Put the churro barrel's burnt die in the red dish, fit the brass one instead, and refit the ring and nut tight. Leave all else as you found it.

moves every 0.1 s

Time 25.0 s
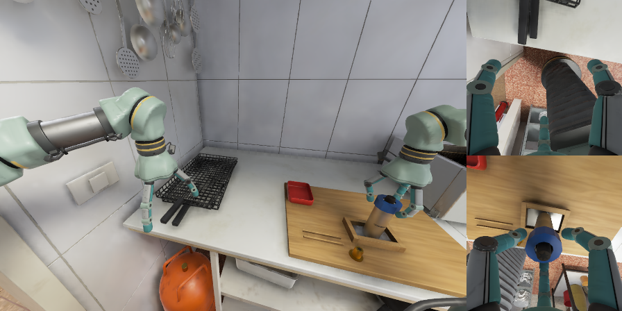C526 R616585339500600500577500436064t500460646i535520646m465520646e624515270 L453575331500600500590500543142t500582647i571459647m429459647e406529281

R499498499500568500500
R499498498501568500500
R500498498500568499500
R500499498500568499500e500501503
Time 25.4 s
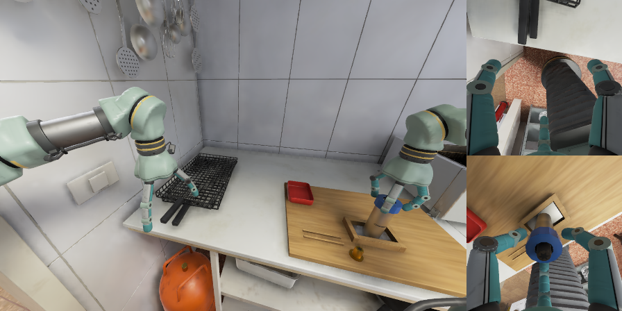C526 R616584339500600500504500400064t500460646i535520646m465520646e624515269 L453575331500600500590500543142t500582647i571459647m429459647e406529280

R499499499500568500500
R499499499501568500500
R499498499500568500500
R500498498500569500500
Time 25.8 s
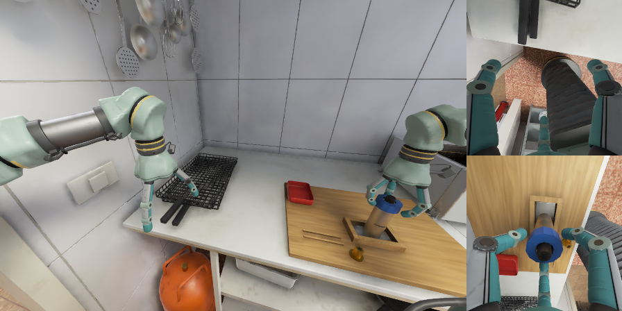C526 R616584339500600500429500429064t500460646i535520646m465520646e624515269 L453575331500600500590500543142t500582647i571459647m429459647e406529280

R500498498500569500500e500501503
R500498498500568500500
R499498499500568500500
R499498499500568500500
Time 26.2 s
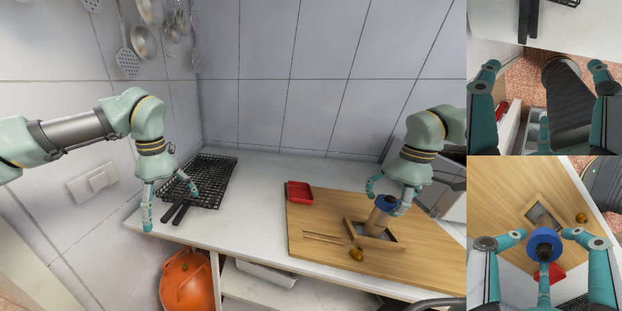C526 R617584339500600500400500505064t500460646i535520646m465520646e624515270 L453575331500600500590500543142t500582647i571459647m429459647e406529281

R499498499500568500500e500501503
R499498498500568500500
R500498498500568500500
R500498498500566499500t500504500i497498500m503498500
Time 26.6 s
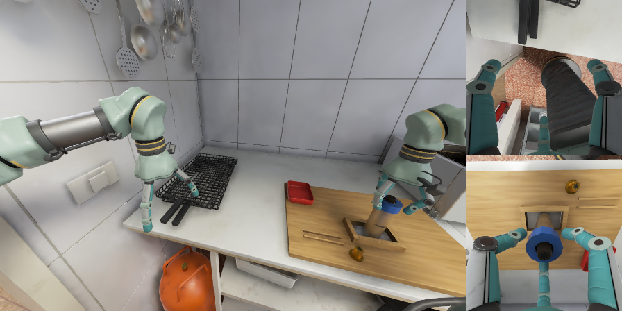C526 R616584339500600500437500577064t500460646i535520646m465520646e624515270 L453575331500600500590500543142t500582647i571459647m429459647e406529280

R500498499500553499500i496498500m504498500e500501503
R499498499500537500500t500504500i496498500m504498500
R499499499501520500500t500504500i496498500m504498500
Rt500504500i496498500m504498500
